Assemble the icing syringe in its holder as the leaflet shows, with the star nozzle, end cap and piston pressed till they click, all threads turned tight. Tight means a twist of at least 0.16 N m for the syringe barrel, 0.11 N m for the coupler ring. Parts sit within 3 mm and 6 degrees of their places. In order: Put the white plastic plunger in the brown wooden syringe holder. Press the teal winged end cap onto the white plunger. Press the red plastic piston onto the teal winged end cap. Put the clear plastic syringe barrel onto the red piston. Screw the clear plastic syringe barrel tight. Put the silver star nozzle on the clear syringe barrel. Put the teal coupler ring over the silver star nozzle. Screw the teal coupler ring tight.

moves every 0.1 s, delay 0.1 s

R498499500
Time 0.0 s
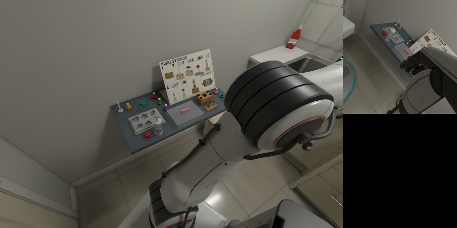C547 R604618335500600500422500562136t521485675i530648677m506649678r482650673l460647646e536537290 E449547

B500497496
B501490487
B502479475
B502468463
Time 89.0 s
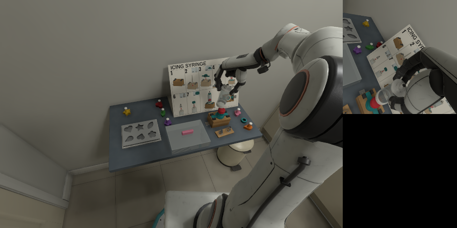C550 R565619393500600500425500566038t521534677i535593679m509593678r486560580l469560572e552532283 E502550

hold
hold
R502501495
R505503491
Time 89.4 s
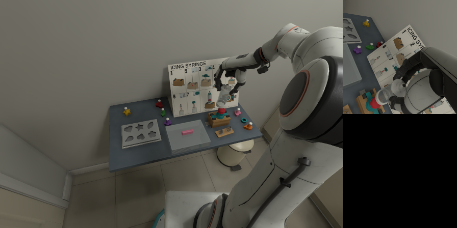C550 R565619392500600500425500566038t521534677i535593679m509593678r486560580l469560572e552532282 E502550

R506505490t503523494i497486496r500501499
R505506492
R502506496
R500505499
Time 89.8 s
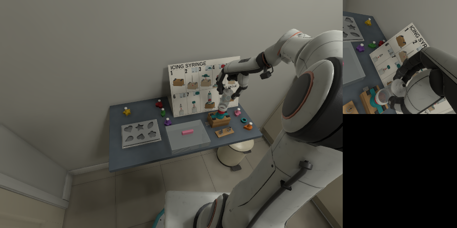C550 R567622389500600500425499566038t522534677i534593678m509593678r486561579l469560572e552532281 E502550

R500505499
R500506499
R500507499
R500509499
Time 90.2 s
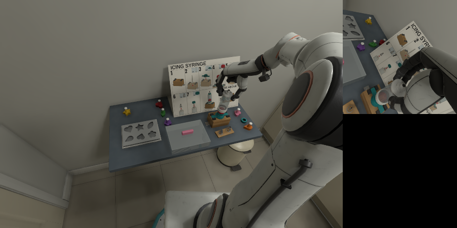C550 R567625389500600500425500566038t522534677i534593678m509593678r486561579l469560572e552532282 E502550

R500513499
R500516499
R500516499
R500513499
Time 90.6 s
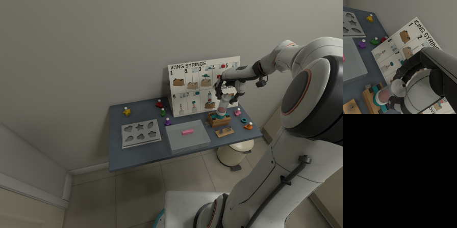C550 R567631389500600500425500566038t522534677i534593678m509593678r486561579l469560572e553532283 E502550

R501508499
R501505499
hold
R500503499
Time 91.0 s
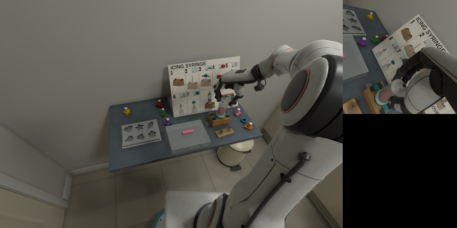C550 R568634389499600500425499566038t522534676i534593678m509593678r486561579l469560572e554533284 E502550

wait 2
R501503499500511500500
R501503499499522500500
R500503499500528500500t501524495m500491497
R500503499500532500500
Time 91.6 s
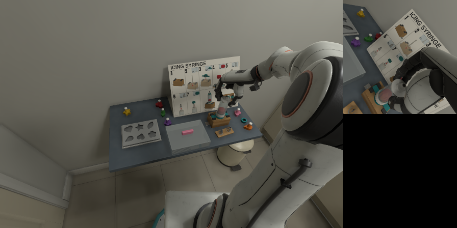C550 R568634390499600500437500578038t522534676i534593678m509593677r486561579l469560572e552532281 E502550

R500503498500532499500
R500503498501528499500
R500503498501523499500
R501503498500520499500
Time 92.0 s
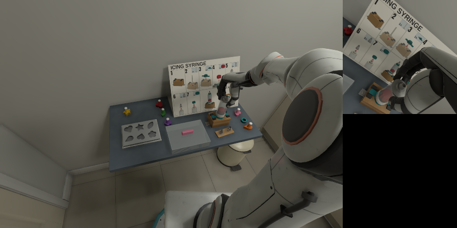C550 R568634389499600500482500598038t521534677i534593678m509593678r486561579l469560572e545529269 E502550

R500503499500519499500
R500503499500519499500
R500503498500518499500
R500503498500517500500
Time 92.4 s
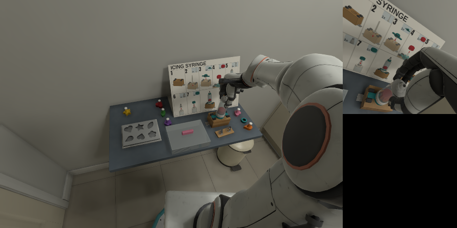C550 R568634389499600500511500599038t521534677i534593678m509593678r486561579l469560572e543529265 E502550

R500503499500517500500
R500503499500517499500
R500503498499517499500
R500503498499518499500
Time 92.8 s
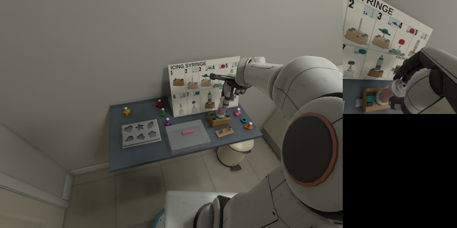C550 R568634389499600500536500593038t521534677i534593678m509593678r486561579l469560572e542529264 E502550

R500503499500521499500
R500503498500522500500
R501503498499523500500
R501502499499526499500
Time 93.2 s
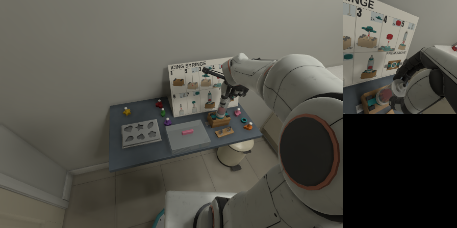C550 R568634389499600501559500580038t521534677i534593678m509594678r486561579l469560572e542529265 E502550

R500503499499535499500
R501502498499544499500
R501502498499550499500
R500502499499549500500
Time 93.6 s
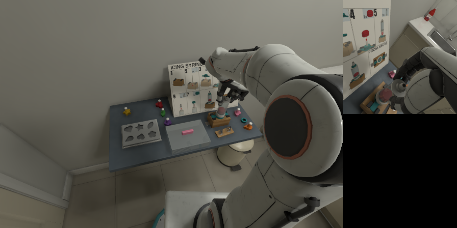C550 R569634389499600501592500540038t521534677i534593678m509593678r486561579l469560572e541530275 E502550

R500502499499550500500
R500502498499549500500
R500502499499550500500
R500502499498550500500
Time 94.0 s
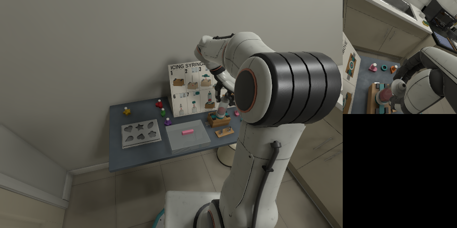C550 R568634388500600501594500467038t521534677i534593678m509593678r486561579l469560572e540536296 E502550

R499502499498549501500
R500502499499549501500
R500502499500550501500
R499502499500549501500t504524494i498487496
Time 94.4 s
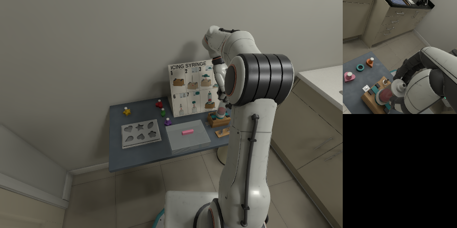C550 R568634388501600500538500407038t520534677i534593678m509594678r486561579l469560572e546550317 E502550

R499502499500549501500
R500501500500549501500
R500501500500548501500
R500501499500545501500
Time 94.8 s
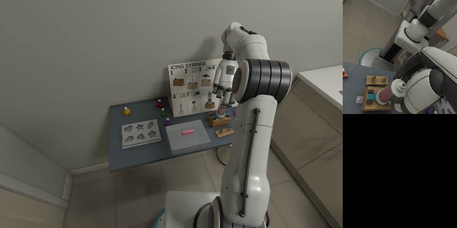C550 R568634388501600500474500404038t522534677i534593678m509594678r486561579l469560572e553554321 E502550

R500501499501537502500
R500501499501529502500
R500500499501519501500
hold
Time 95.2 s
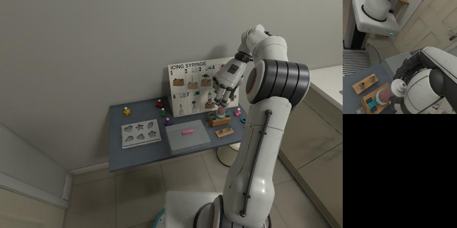C550 R567634389500600499426499433038t522534677i534593678m509593678r486561579l469560572e559553318 E502550

hold
R500499499t502521495i498488497m499491497
R501498499t501510498i499495499m500496499
R501498499500499500500t500499500i500501500m501500500
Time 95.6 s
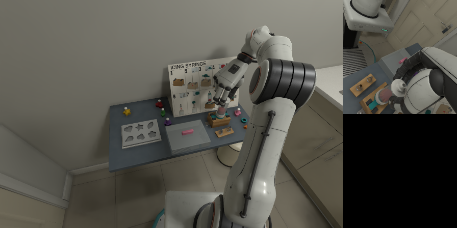C550 R567634389500600499421499438038t522534677i534593678m509593678r486561579l469560572e560552317 E502550

Rm500501500
R500499499500499500500t500498500i500501500m500501500
R500499498500496500500t500498500i500501500m500502500
R500499498500488500500t500496500i500503500m500504500
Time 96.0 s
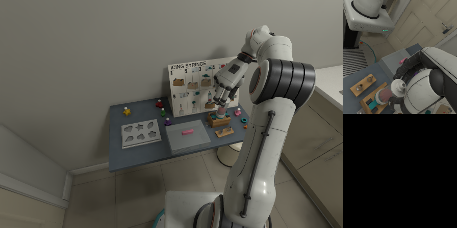C550 R568634388499600499423499436043t522532677i534596679m509596678r486561579l469560572e559552317 E502550

R500499499500478500500t500495500i500508500m500508500r500498506l501498505
R500500499500468499500t500498500m500506500r500498505l500498504
R500500499500461499500t500501500i499504500r500498510l501497508
R500499499500456499500l500499505
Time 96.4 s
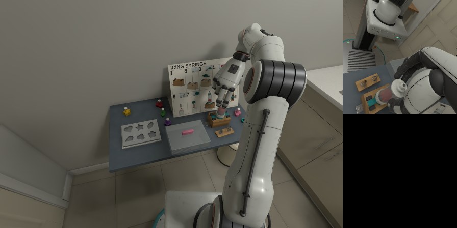C550 R568634388500600500452500412054t522528677i534603679m509603678r486559584l469558576e555554320 E502550

R500500499499452499500r500500505l500500504
R500500498499449499500r500500503l500500502
R500499498499448499500r500500503l501500502
R500498498500448499500l501500502
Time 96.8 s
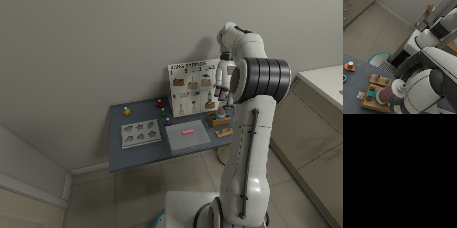C550 R568634388499600501514501401053t522529677i533604679m509603678r486558591l469557581e548551319 E502550

R501498499500448498500r500499502l501500502
R501498500500449498500r500499501
R500499500500448499500l500499501
R500499499500448499500l500499501
